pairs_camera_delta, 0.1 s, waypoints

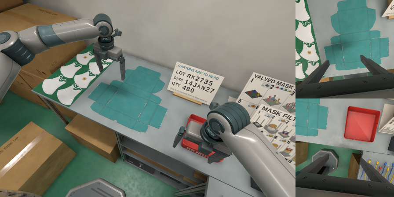R 172 205 540, -7 60 80, 91 36 -20, 128. L -196 -138 770, -7 60 80, 91 36 -19, 128. Base. Camera 750, 7 -60 -80

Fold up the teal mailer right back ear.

R: position x=+4 y=+1 z=+2 rotation rx=+0.0 ry=-0.1 rz=+0.2 | L: position x=+6 y=+2 z=+2 rotation rx=+0.0 ry=-0.1 rz=+0.2 | base forward=+0 left=-1 turn_left=+0.0
